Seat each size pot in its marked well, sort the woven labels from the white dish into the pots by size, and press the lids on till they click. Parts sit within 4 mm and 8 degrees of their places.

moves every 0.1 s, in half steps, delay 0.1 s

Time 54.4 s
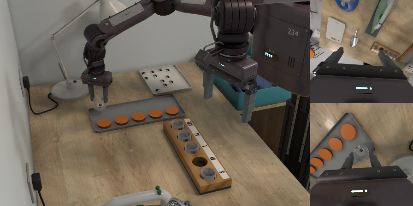C533 R442724608500600500404500528047e509627627 L541630444500600500440500580110e612569475

R553464454
R571482440
R583494430
R585498425
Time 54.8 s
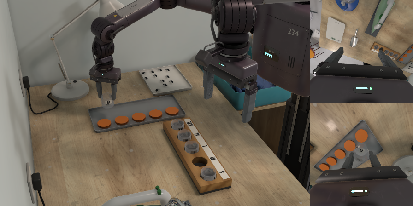C533 R454718597499600500404499528047e513624634 L541630444500600500440500580110e612569475

R587498424
R585498425
R586498427e492496488
R586498427e488492475
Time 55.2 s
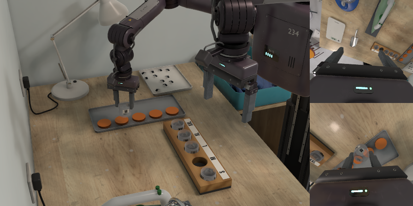C533 R472718580499600500404499528047e514625637 L541630444500600500440500580110e611569476

R585498425e484494469 Le489506506
R585498425e480498464
R587498424e477496453
R588500426e476498443
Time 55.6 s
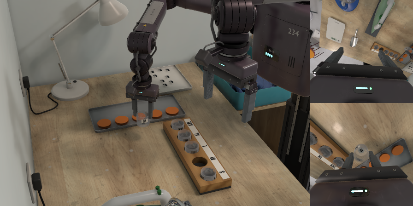C533 R490718564500600500404500528047e511623632 L541630444500600500440500580110e611569476

R586498427e476496436
R585498425
R583498425
R586498427
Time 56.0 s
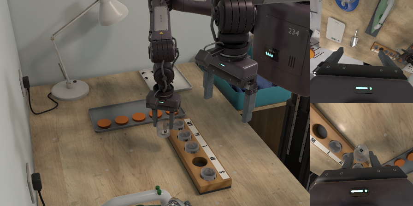C533 R509718548500600500404500528047e506623618 L541630444500600500440500580110e612569475

R588498426e488488401
R585498425e495478392
R582498428e504490392
R572502437
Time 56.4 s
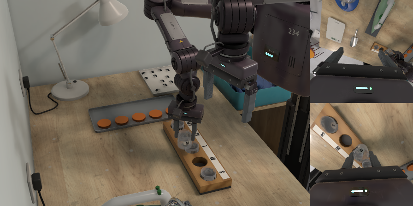C533 R527718531500600500404499528047e503621597 L541630444500600500440500580110e611569475

R556506451
R535512472
R517512488
R506508498
